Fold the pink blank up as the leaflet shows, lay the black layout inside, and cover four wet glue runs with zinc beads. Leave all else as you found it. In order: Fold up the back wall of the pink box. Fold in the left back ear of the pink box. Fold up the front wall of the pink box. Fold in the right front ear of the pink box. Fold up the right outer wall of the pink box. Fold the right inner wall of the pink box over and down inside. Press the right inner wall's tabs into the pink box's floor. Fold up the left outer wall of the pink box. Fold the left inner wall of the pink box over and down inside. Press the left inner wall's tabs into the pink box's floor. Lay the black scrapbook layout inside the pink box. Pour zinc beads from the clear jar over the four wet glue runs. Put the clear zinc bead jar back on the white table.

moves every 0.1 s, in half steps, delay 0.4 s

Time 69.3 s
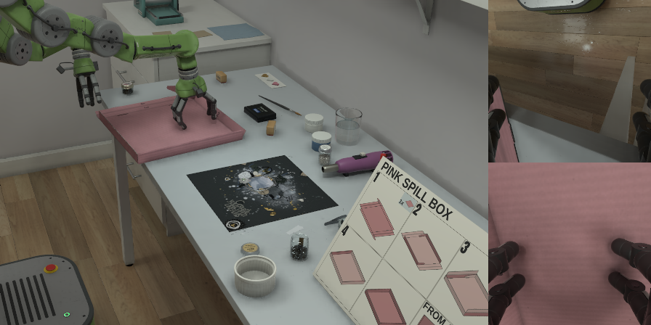C529 R463720728512599506410513459081t518446646i518542647m482546647r482446646e405637671 L371726776517590461463543583126t518574646i518426647m482426646r482574647e326663731

R493478489t500499500i500513499m500518497r500499500
R506464502t500497500i500512499m500507499r500497500
R511466506t500496500i500507499m500495501r500496500
R515476507500498500500t500492500i500508500m500497502r500491500
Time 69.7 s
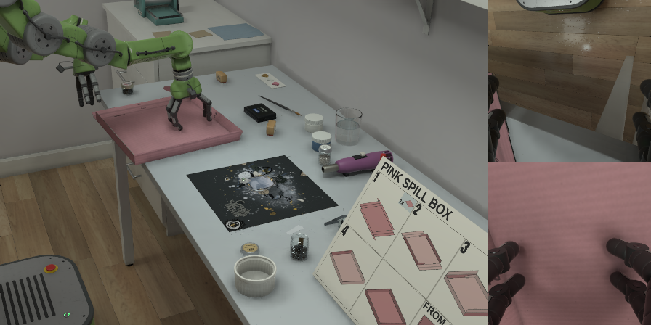C529 R460720725512599505408513462086t518445646i518547648m482556647r482446646e400640667 L370726777517590461463543583126t518574646i518426647m482426646r482574647e327663732

R520484511t500496500i500502500m500494501r500495500 L498498499
R522490511500498500500t500492500i500506500m500503501r500492500
R520490511t500497500i500502500m500501500r500497500
R515490507t500492500i500508500m500507500r500492500
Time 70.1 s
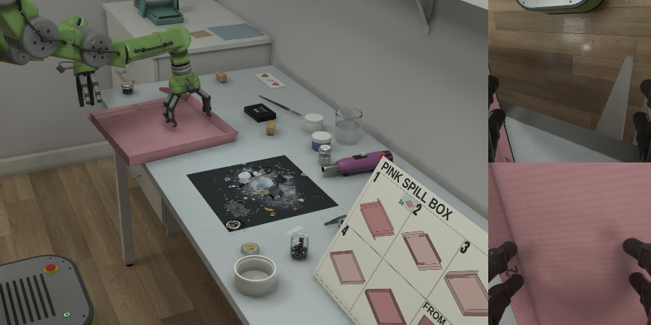C529 R461714726513599505409514462101t518442646i518559647m482565646r482443647e401638668 L370726777517590461463543583126t518574646i518426647m482426646r482574647e326663732

R510492503t500491500i500509500m500508500r500491500
Ri500508500
hold
hold
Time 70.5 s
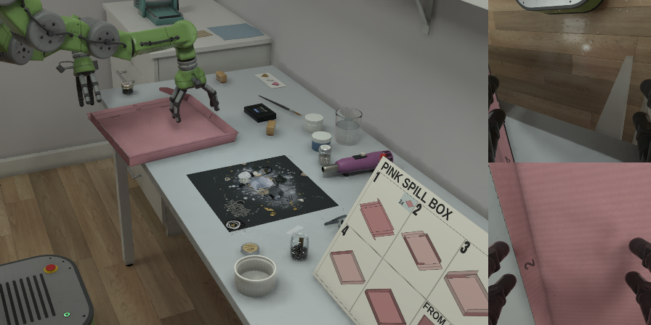C529 R466712729513599505409514460116t518434646i518566647m482566647r482434647e405634671 L370726777517590461463543583126t518574646i518426647m482426646r482574647e327663732

hold
hold
hold
R498496493
